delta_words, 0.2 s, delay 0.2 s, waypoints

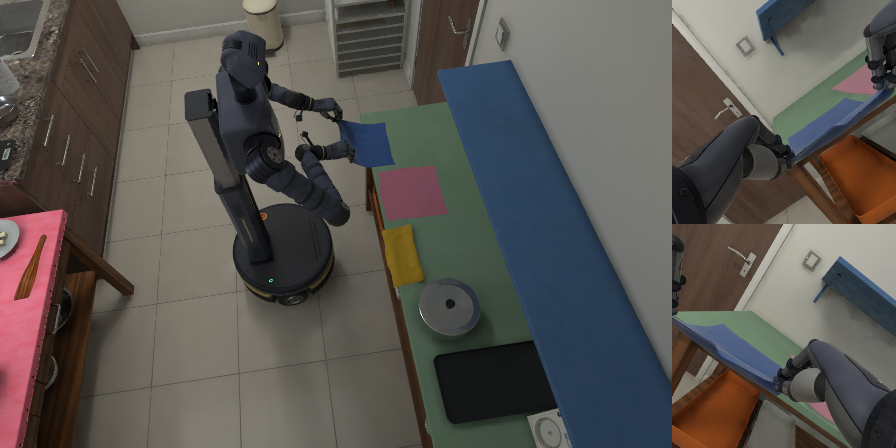R -34 1516 1220, 46 86 19, 84 -50 23, 0, tips 14 42 125, 22 51 126, 4 51 126, -12 47 122, -28 49 109. L -78 1516 1418, 50 87 -4, -87 50 -3, 0, tips 16 -40 125, 22 -51 126, 4 -50 126, -12 -47 122, -28 -49 110. Base. Camera 2378, -5 86 50, 100 6 0

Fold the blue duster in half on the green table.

R right 10 up 12 away 1 tipleft 1t502512496i498491497m500495498r500500500l500501500 L right 13 up 11 away 2 tipleft 1t501480492i497513495m500506497r500500500l500500500 B500500500
